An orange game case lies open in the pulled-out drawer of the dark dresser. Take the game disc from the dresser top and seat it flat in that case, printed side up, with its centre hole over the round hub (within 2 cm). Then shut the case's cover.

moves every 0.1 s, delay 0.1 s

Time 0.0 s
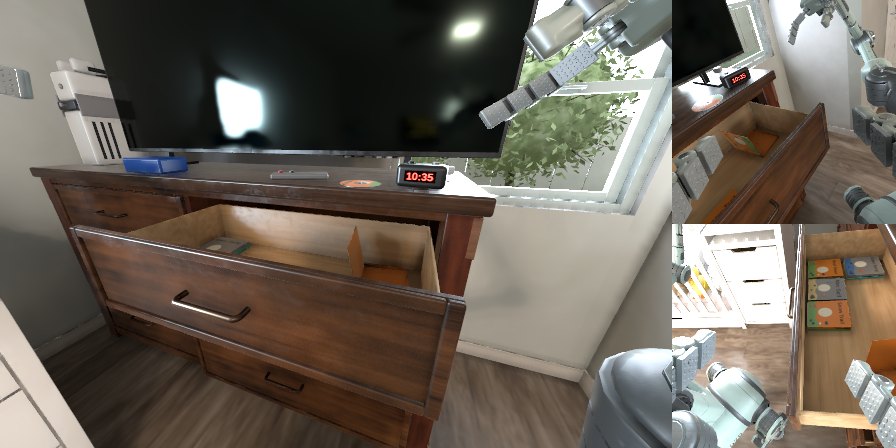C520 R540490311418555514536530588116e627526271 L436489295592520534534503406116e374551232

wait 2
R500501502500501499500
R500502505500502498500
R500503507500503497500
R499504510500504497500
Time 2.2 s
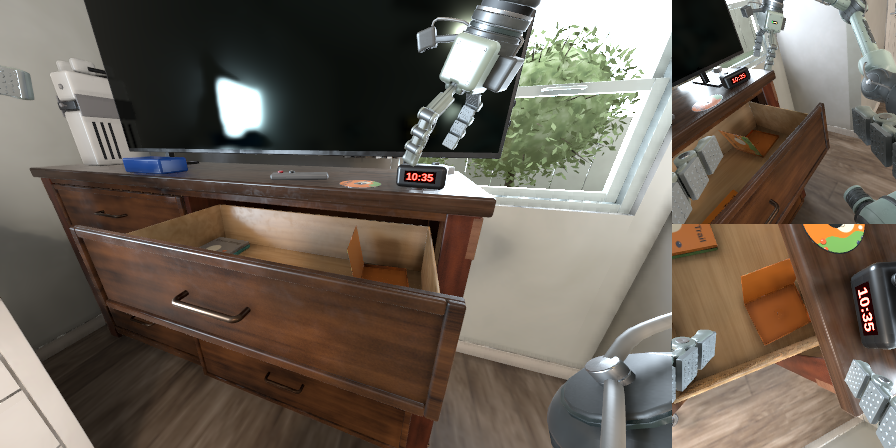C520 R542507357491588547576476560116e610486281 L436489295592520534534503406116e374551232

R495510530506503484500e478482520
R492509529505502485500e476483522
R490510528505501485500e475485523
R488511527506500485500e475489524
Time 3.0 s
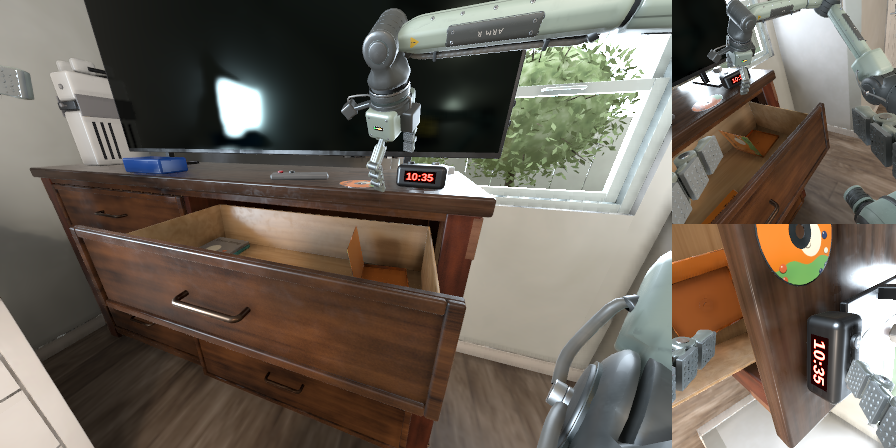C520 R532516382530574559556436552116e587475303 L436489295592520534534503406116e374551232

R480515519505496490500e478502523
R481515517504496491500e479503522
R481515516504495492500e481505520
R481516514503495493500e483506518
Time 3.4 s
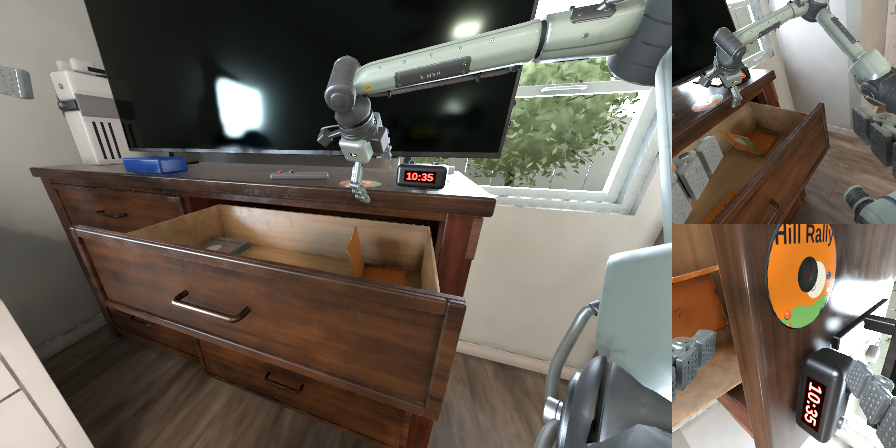C520 R524522389537567565543426551116e579475311 L436489295592520534534503406116e374551232

R483516511502495494500e484506516
R484514510502496495500e486506515
R485513508502496496500e488507513
R487512507502496496500e490506511
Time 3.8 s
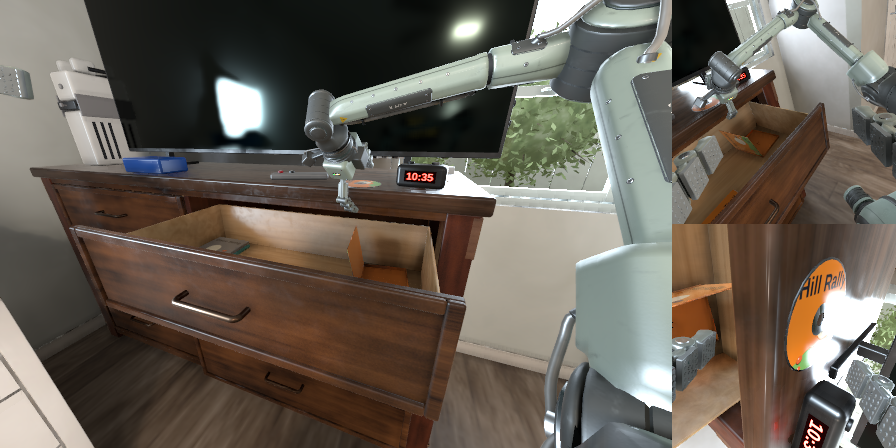C520 R516530395539560570532420551116e570478320 L436489295592520534534503406116e374551232

R490509505502497497500e492505508
R493507503501498498500e494504506
R495506502e496504505
R497503502500499500500
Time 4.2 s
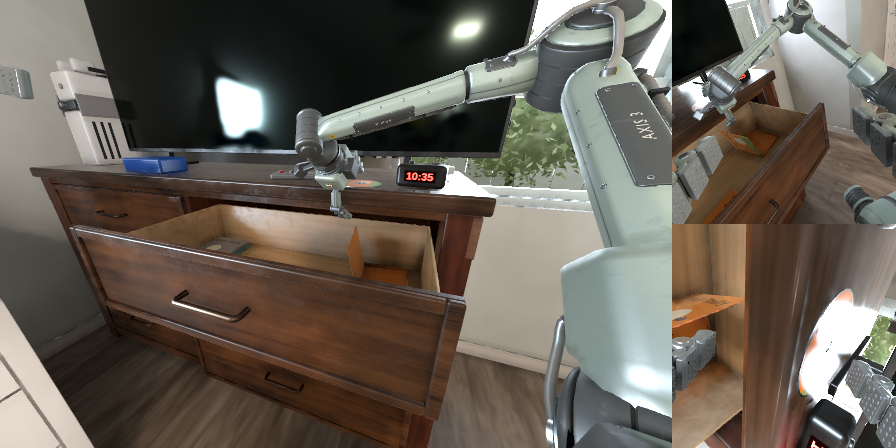C520 R512533396539558572527418551116e567480323 L436489295592520534534503406116e374551232

R499501501
hold
hold
R501505500
R502511501
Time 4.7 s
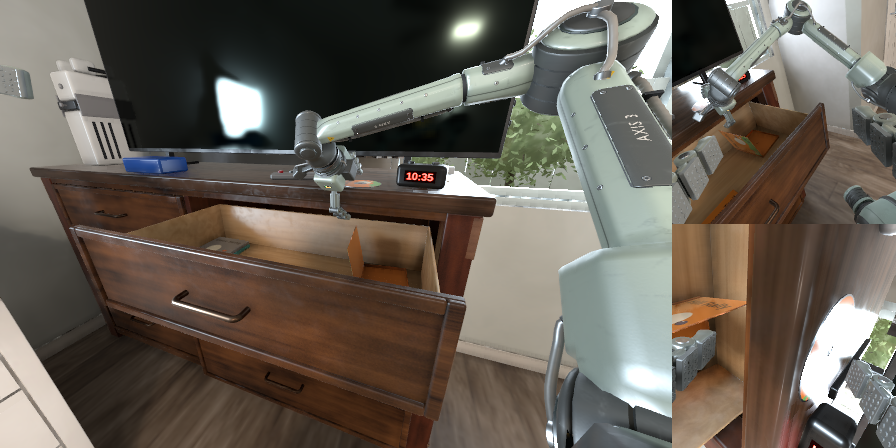C520 R512534397538558572527418551116e567480323 L436489295592520534534503406116e374551232

R502513502
R501512502
R501510501
R500508499
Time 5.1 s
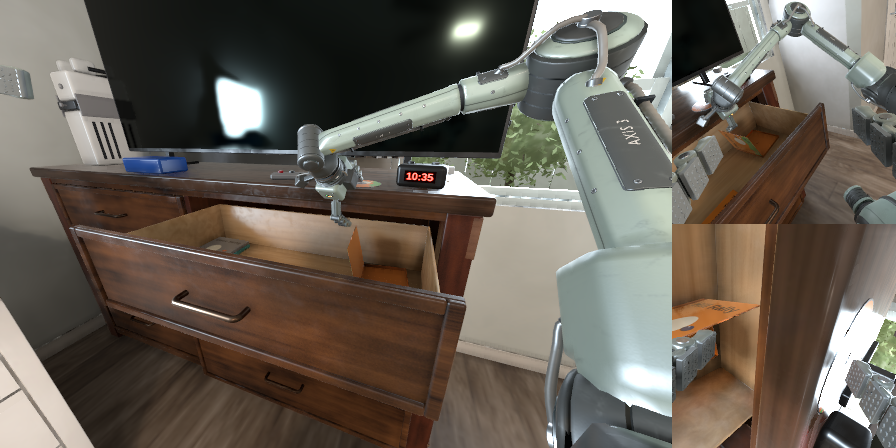C520 R513540397538558572527418551116e567482324 L436489295592520534534503406116e374551232

R498504493
R495502486
R494502482e500503502
R494502481e502508506
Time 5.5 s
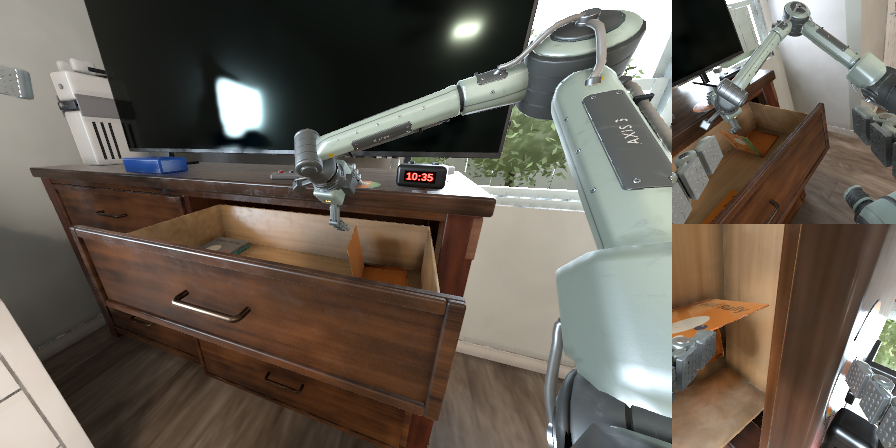C520 R511540392538557573527418550116e566482325 L436489295592520534534503406116e374551232

R494502482e500505504
R494500484500500500460e497499500
R495493489500500500460e498496497
R497484496499500500460
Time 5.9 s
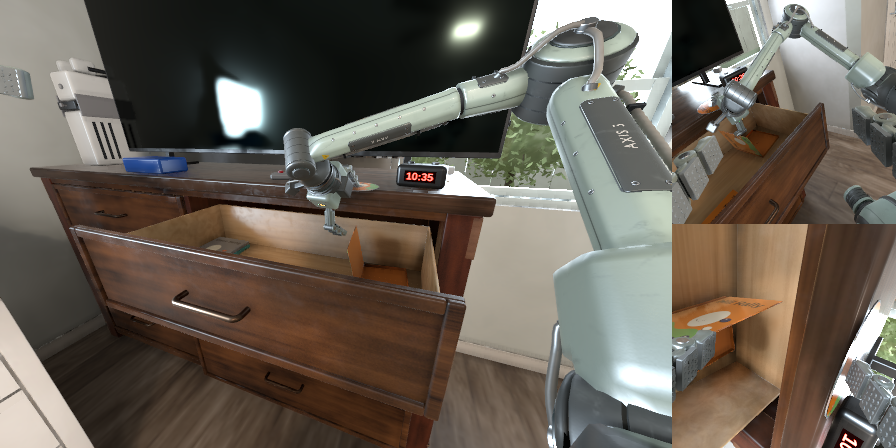C520 R509539386538557573527418550115e566482325 L436489295592520534534503406116e374551232

R499475500
R500470503500500500460
R502471505500500500460
R503472508501500500460
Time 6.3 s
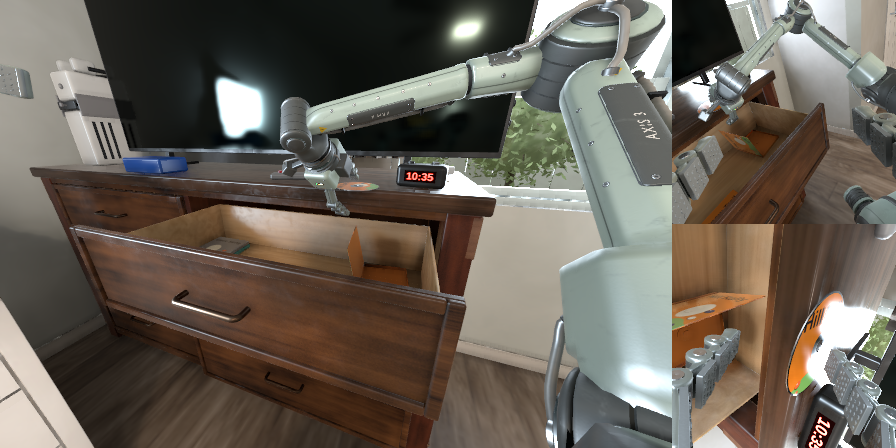C520 R509529387538558572527418551076e567480322 L436489295592520534534503406116e374551232

R505475511501500500460e503498497
R506477513500500499460e503500499
R507479514500500500461
R507479513
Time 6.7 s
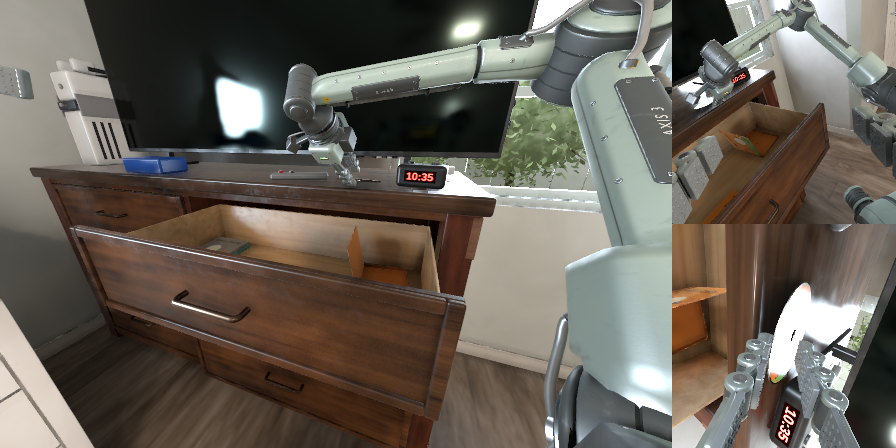C520 R511518392538558572527418551017e568478321 L436489295592520534534503406116e374551232

R506481511
R505487509
R502494505
hold
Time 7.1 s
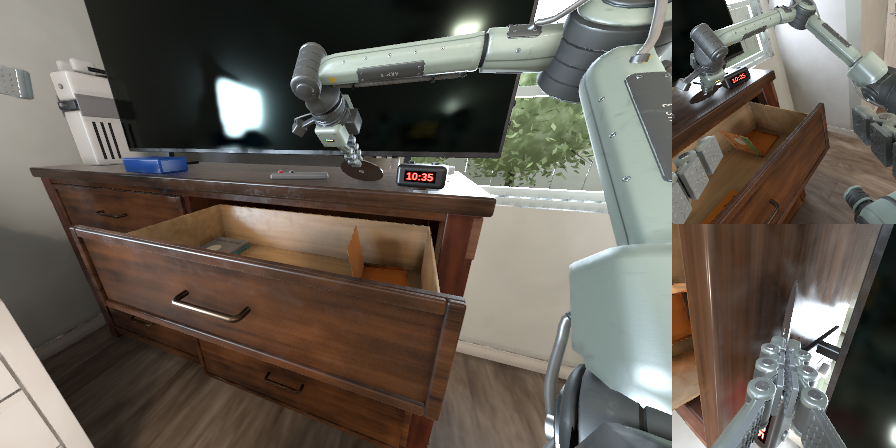C520 R513510396538558572527418551000e569478319 L436489295592520534534503406116e374551232

R500499500
R500500500
R500500498
R498498489500501500500
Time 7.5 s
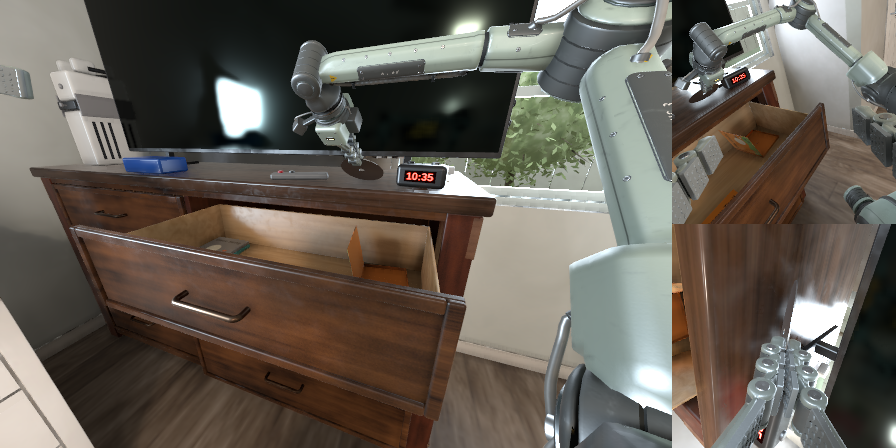C520 R513510396538558573527418551000e569478319 L436489295592520534534503406116e374551232

R495495477500502500500
R493492465499503500500
R492490457498503500500e496489490
R491490454498504501500e495489489
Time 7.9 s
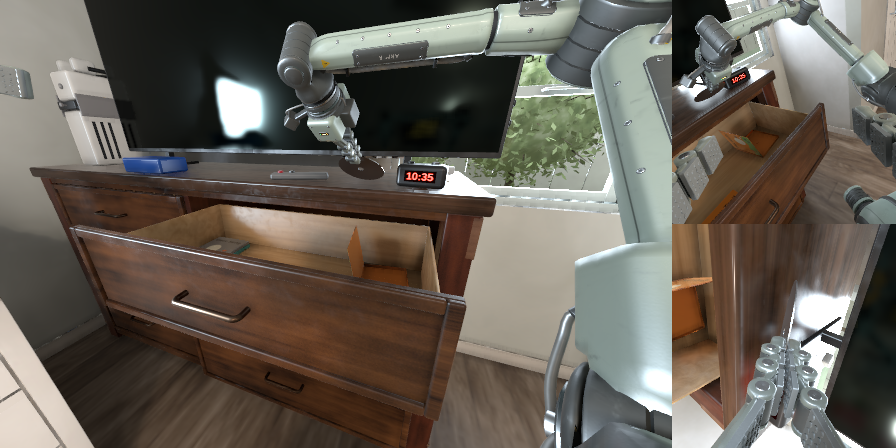C520 R510507382540558571529419551000e568473315 L436489295592520534534503406116e374551232

R492492454499504501500e493487488
R495502456499505500500e494490490
R499515460498505501500e495494495
R505533474497506501500e499501502
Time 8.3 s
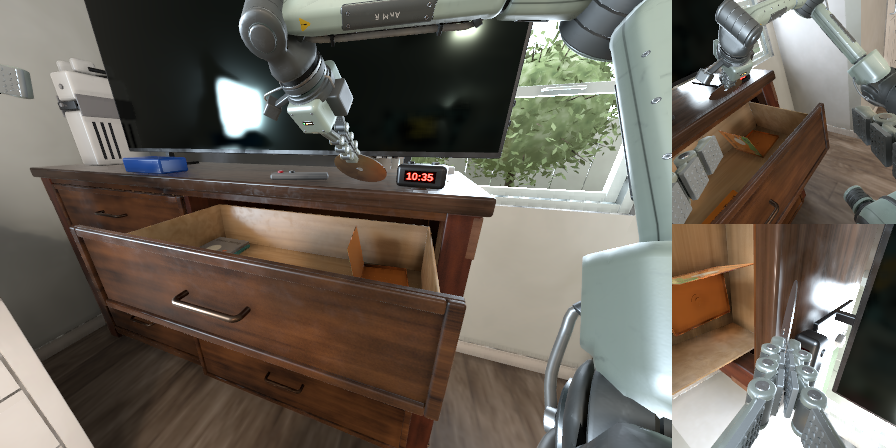C520 R508508363544559568533420549000e566469311 L436489295592520534534503406116e374551232

R510546487497506501500e501508509
R512552495498505501500e503513514
R513551499498504501500e503514515
R513548504498504501500e503515516
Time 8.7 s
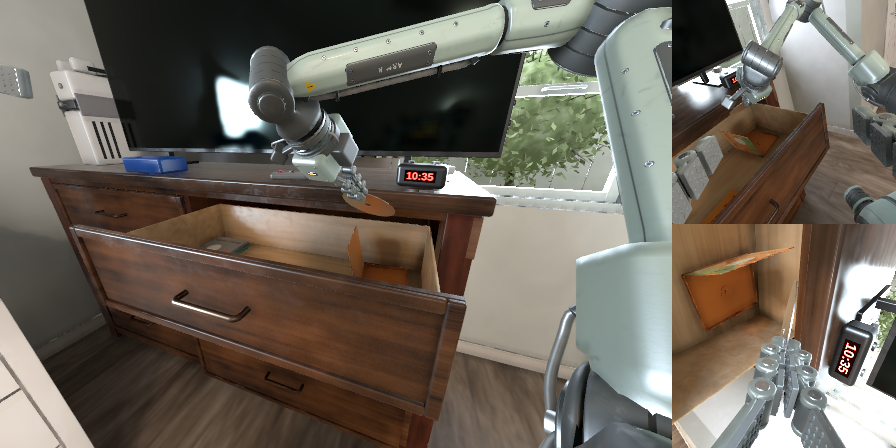C520 R513529359548562563538421549000e567474316 L436489295592520534534503406116e374551232

R514546510499504501500e503517516
R514544515499503501500e504518516
R514541519499502501500e505519515
R514539522499502501500e505519514
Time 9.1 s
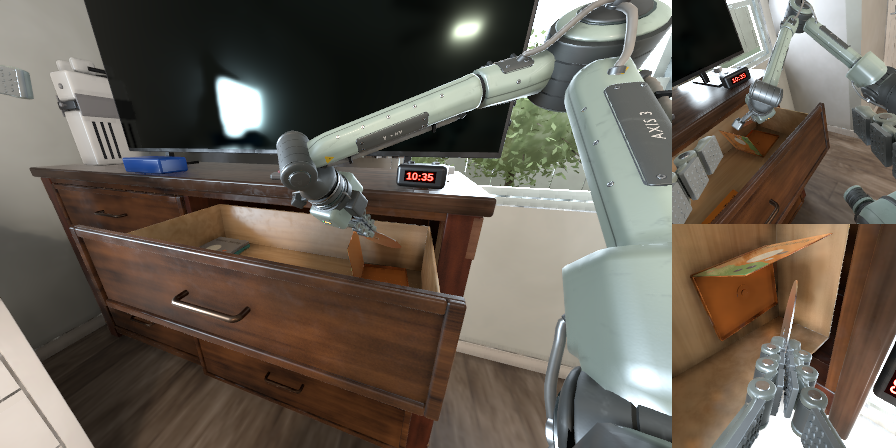C520 R518547364550563559541422548000e568480322 L436489295592520534534503406116e374551232

R514539523499502501500e505519513
R514536521e504518511
R513532520500501500500e504517510
R510525517
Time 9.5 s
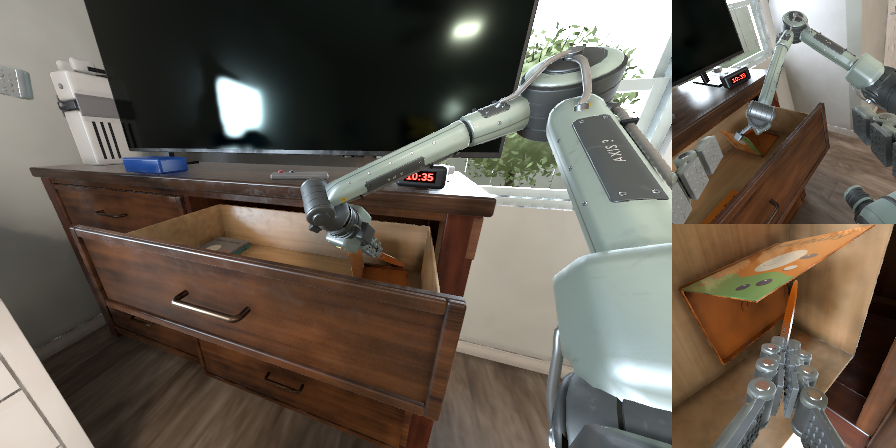C520 R525565375552564557543423548000e570490329 L436489295592520534534503406116e374551232

R508520515
R508515513
R507512510
R503507506
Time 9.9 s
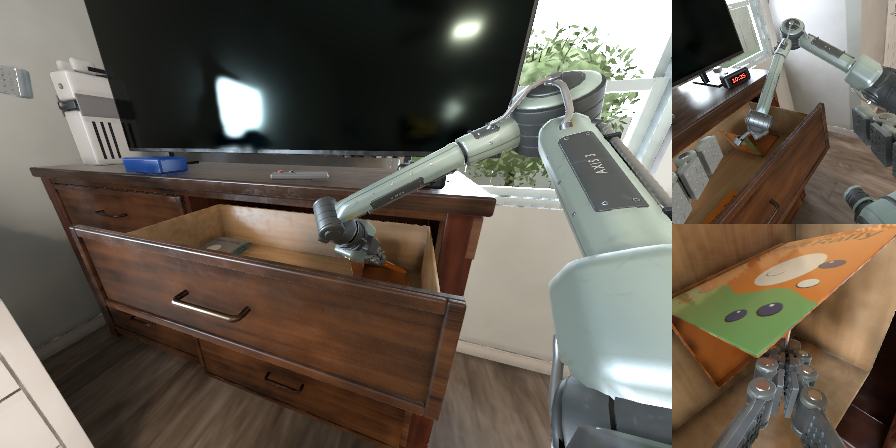C520 R529573380552564557543423548000e571494331 L436489295592520534534503406116e374550232

R501502502
hold
hold
R500505499
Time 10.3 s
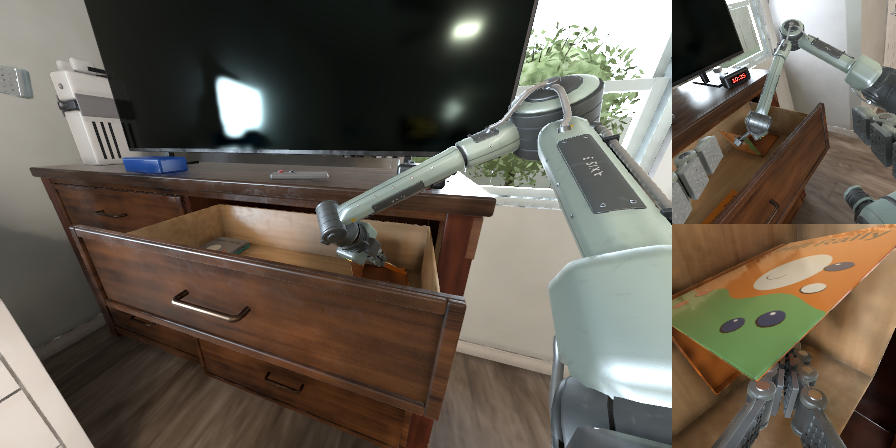C520 R529574381551564557543423547000e571494331 L436489295592520534534503406116e374550232

R500509499500500500510
R500507499500500500508
R499504499499500501524
R499504500497500503500
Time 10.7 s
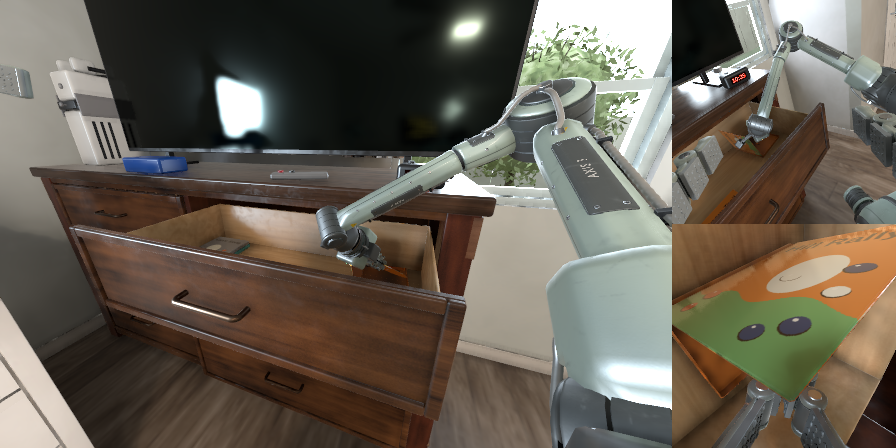C520 R529576381551564557543423548002e570495332 L436489295592520534534503406116e374551232

R499507499495500504500
R497514496494500505500
R495519495494500505500
R495519495495500505500
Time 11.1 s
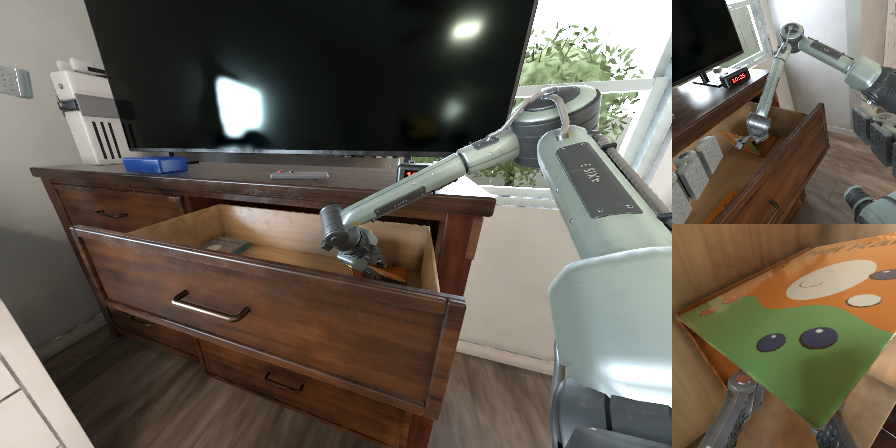C520 R528582379547572551549431554030e573497332 L436489295592520534534503406116e374551232

R495515495496500504500
R495508494497500503500
R495503494
R495501494
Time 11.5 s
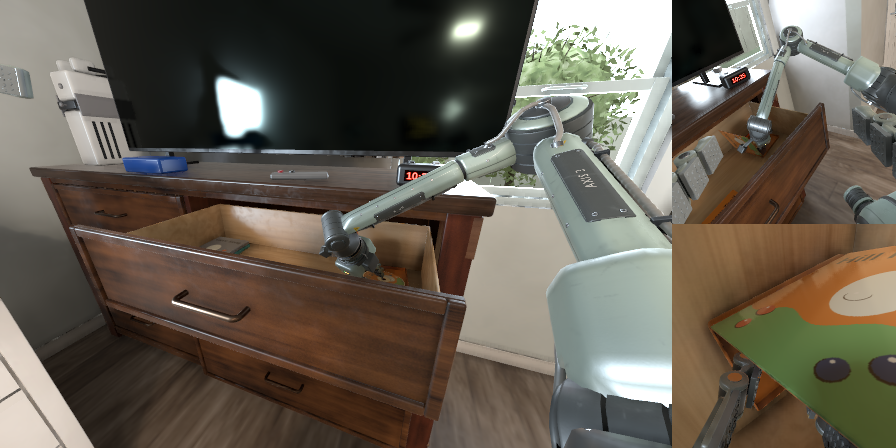C520 R526587377543577548552436557030e573499333 L436489295592520534534503406116e374550232

R495500494
hold
hold
hold
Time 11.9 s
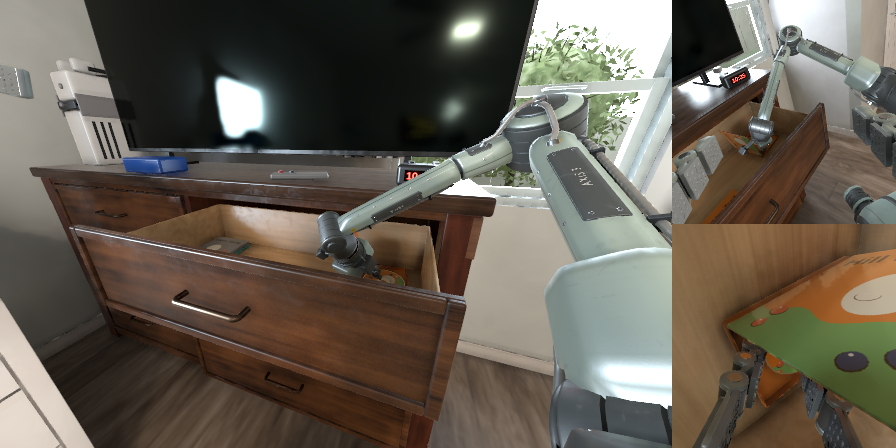C520 R524587375543577548552436557030e571498333 L436489295592520534534503406116e374550232

R498489499500500500470
R496476497499500500500e507495495
R494467496499500501500e508492492
R492463497499500501500e505488491
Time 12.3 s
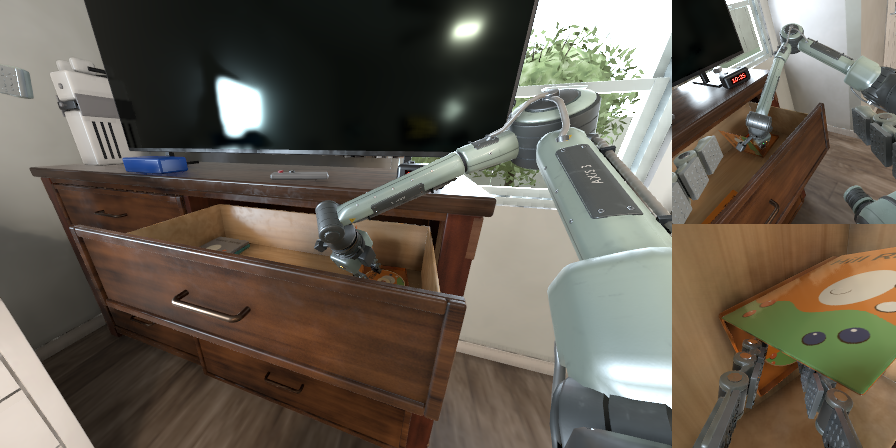C520 R523578374542578547552437557030e574496331 L436489295592520534534503406116e374551232

R489456498498500501500
R486453499498500502500
R481454500498500502500
R475460501498500501500
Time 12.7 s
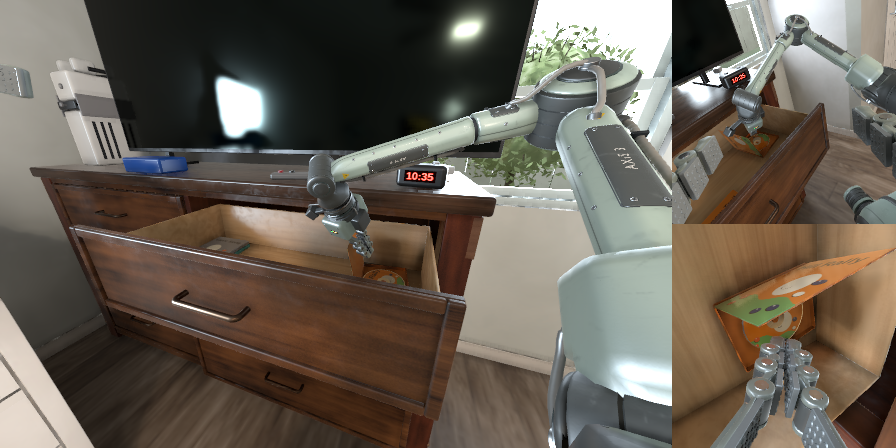C520 R518560374540580545554440559000e574491328 L436489295592520534534503406116e374550232

R467477504498501501500
R462496507e462493508
R463509510e463500511
R470517512500499501500e471510514
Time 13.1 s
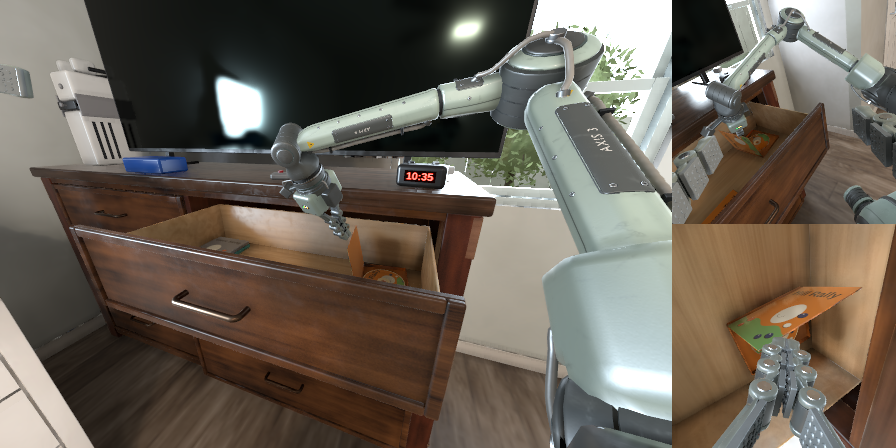C520 R503552376540581542555442560000e561484328 L436489295592520534534503406116e374550232

R488523513e490519515
R507527514e507519512
R521521510e519513505
R527511503e526509500
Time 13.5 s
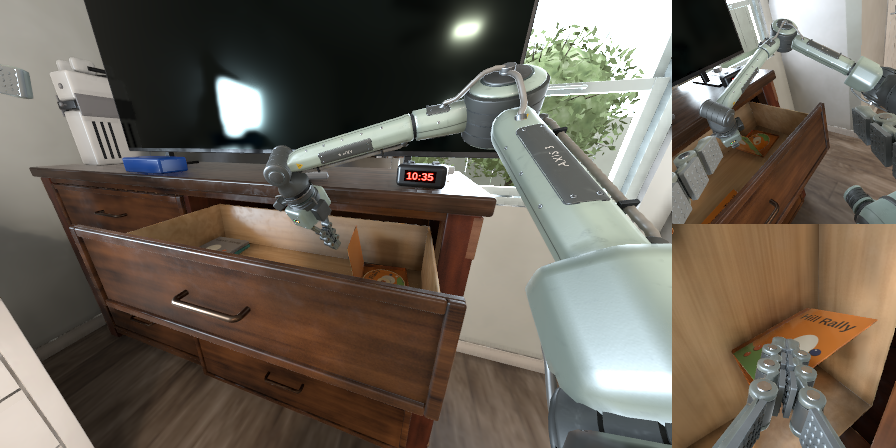C520 R500562381539582542555443561000e555490334 L436489295592520534534503406116e374551232

R529502498500500500500
R530497496e529500491
R531497495e530501489
R533500495
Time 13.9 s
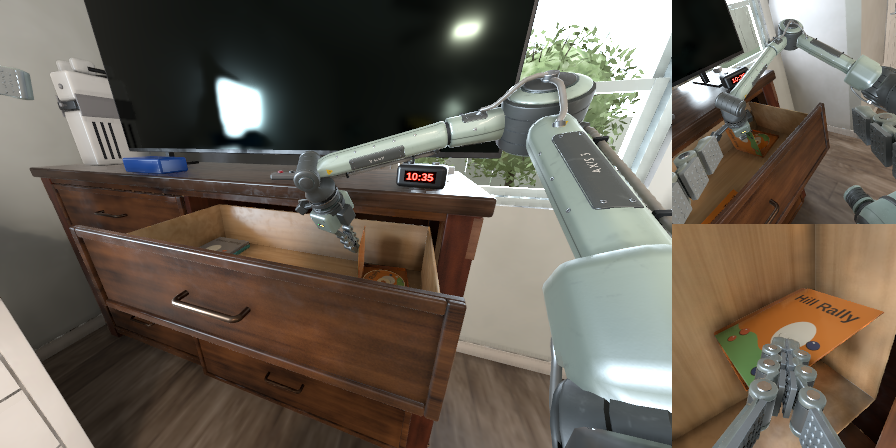C520 R513563381538582543555443561000e567493332 L436489295592520534534503406116e374551232

R534505496
R535509497
R536515498
R536521499
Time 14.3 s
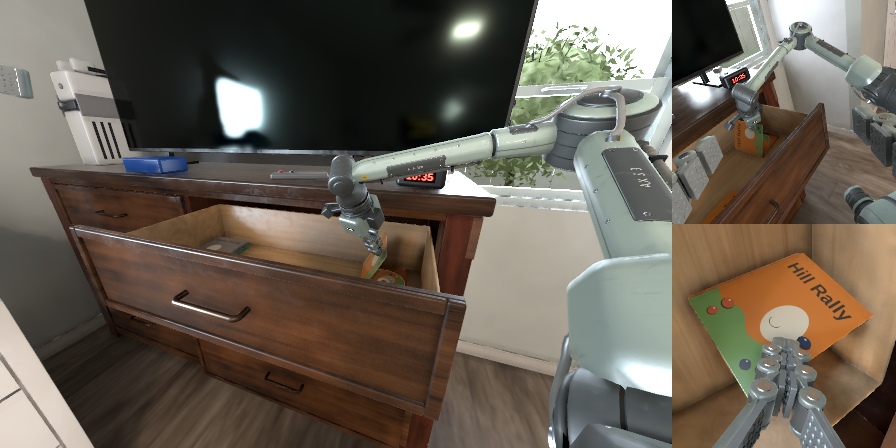C520 R531567379538582543555443561000e587501326 L436489295592520534534503406116e374551232

R534526501
R530529502
R521529502e516528497
R512526501
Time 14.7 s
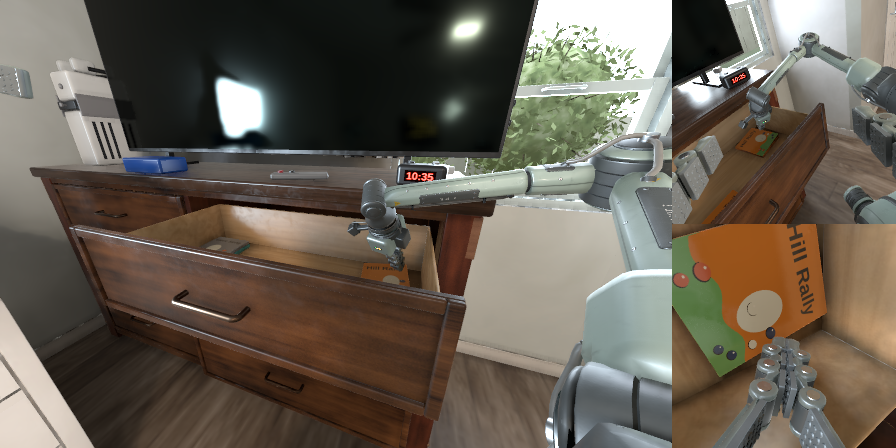C520 R543579379538582543555443561000e598514323 L436489295592520534534503406116e374551232

R506522500
R501518500
R499515500
R499513499
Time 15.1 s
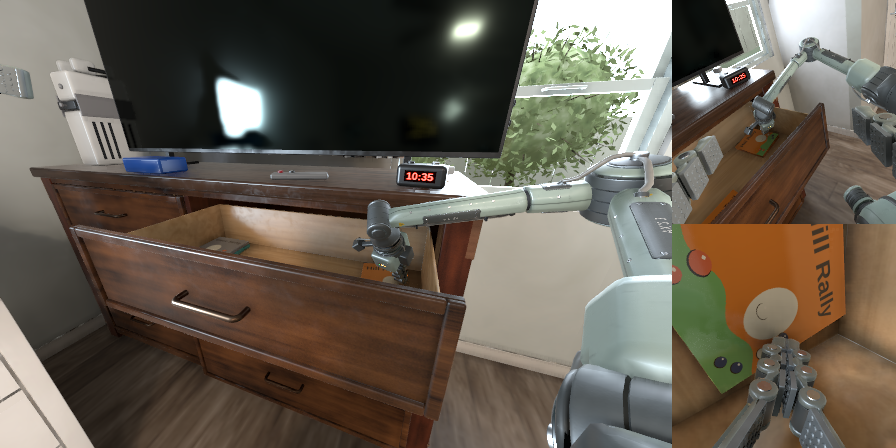C520 R545587379539582543555442561000e598516323 L436489295592520534534503406116e374551232

R500512499
R500514499
R500517499
R500519499
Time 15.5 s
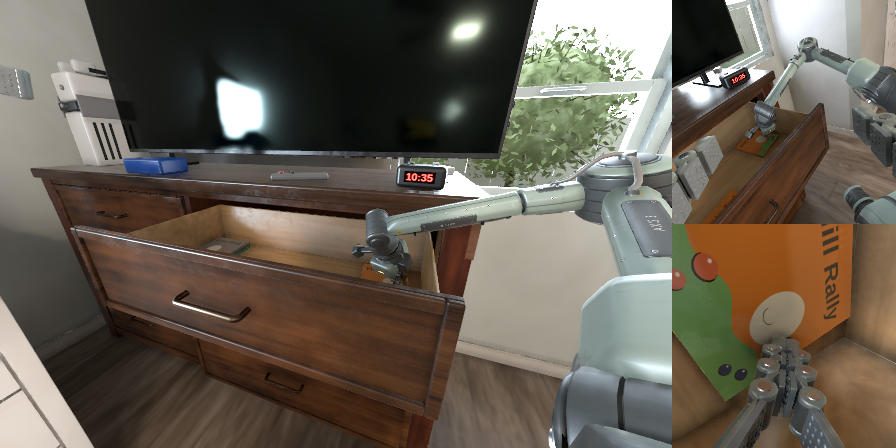C520 R545590380539581544554441560000e597516325 L436489295592520534534503406116e374551232

R500519499
R500518499
hold
hold
R500508499
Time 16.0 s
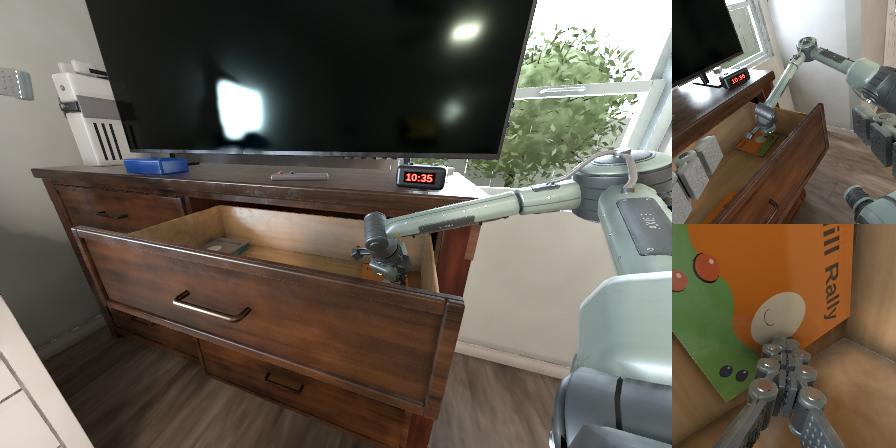C519 R544590380540580545554440559000e596515326 L436489295592520534534503406116e374551233

R501498500497500502521
R501487500
R500476499499500501540
R494470497500500501540
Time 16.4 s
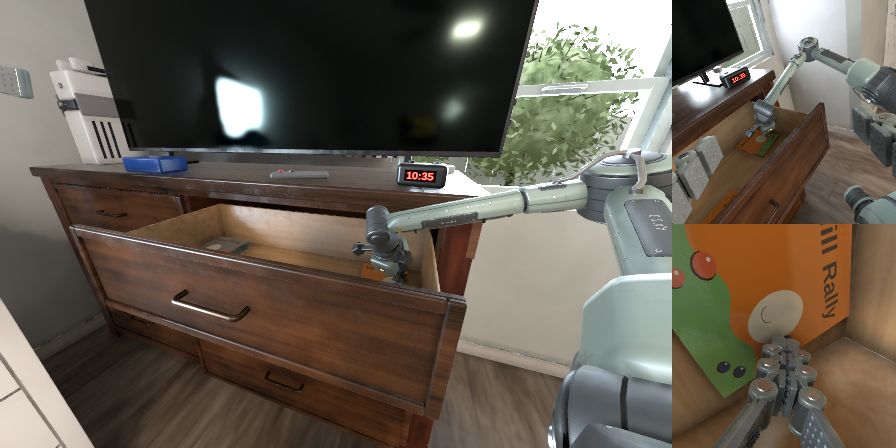C520 R545588379539582543555442560000e598516324 L436489295592520534534503406116e374550232

R488469494500500500540e494487501
R482465490499500499540
R478463488499500500540
R477462488500500500538
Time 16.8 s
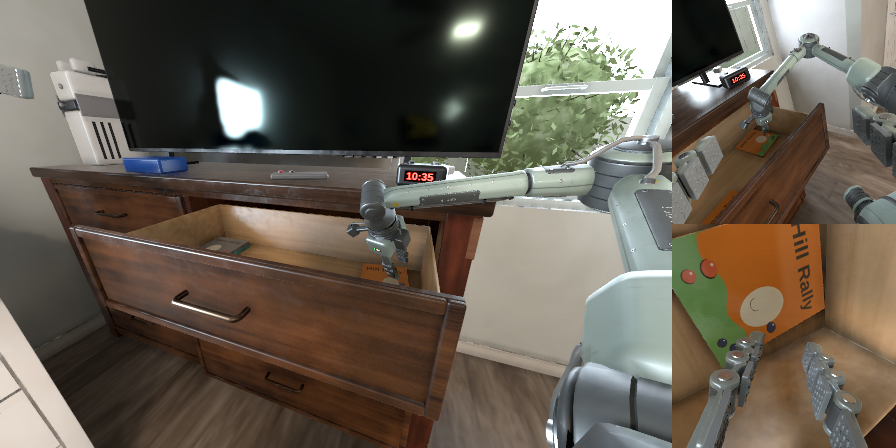C520 R538571376539582542555443561054e594507324 L436489295592520534534503406116e374551232

R478462487500500500540
R478464488500500500531
R480467489500500500527
R485475492
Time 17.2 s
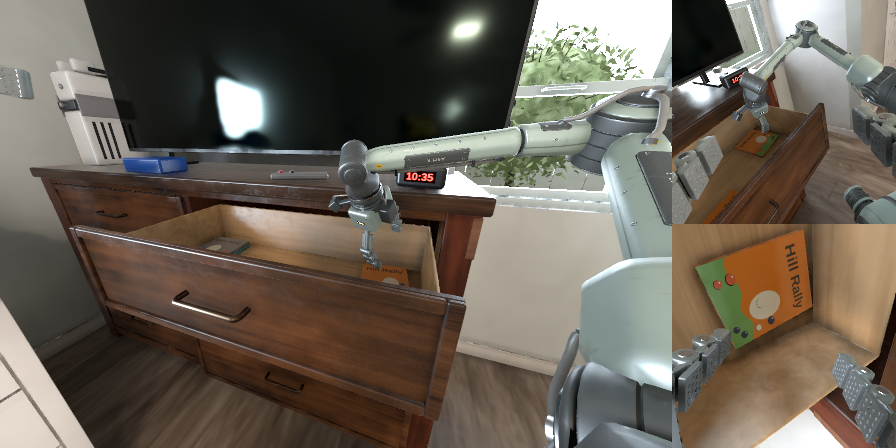C520 R528555370539582543555443561110e586494323 L436489295592520534534503406116e374551232

R490484495e489481494
R495493498e493486494
hold
hold
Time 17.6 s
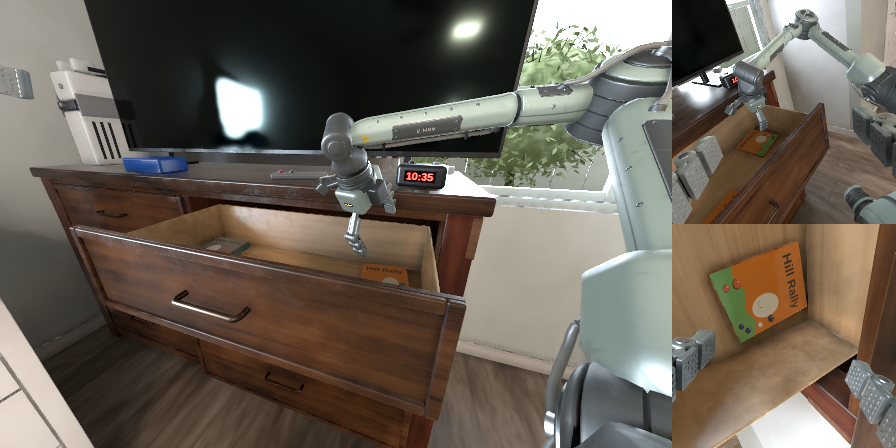C520 R525548368539582543555443561116e583489321 L436489295592520534534503406116e374551232

hold
R500500500
hold
hold
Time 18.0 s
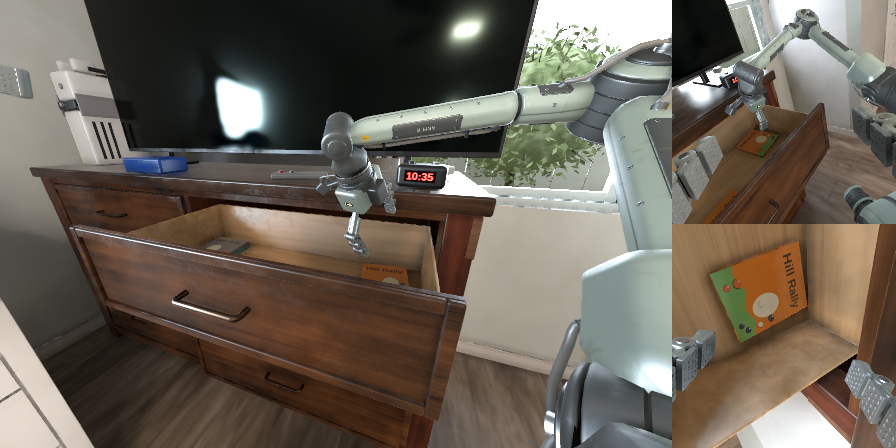C520 R525549368539582542555443561116e583489321 L436489295592520534534503406116e374551232

hold
hold
hold
hold
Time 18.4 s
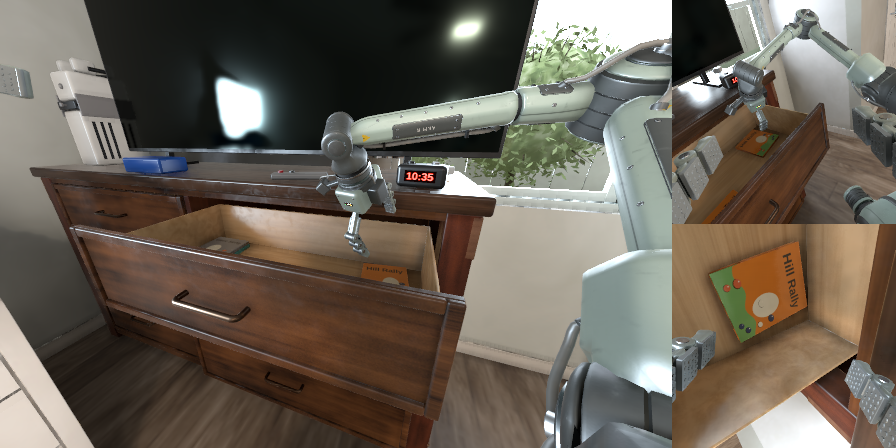C520 R525549368539582542555443561116e583489321 L436489295592520534534503406116e374551232

done
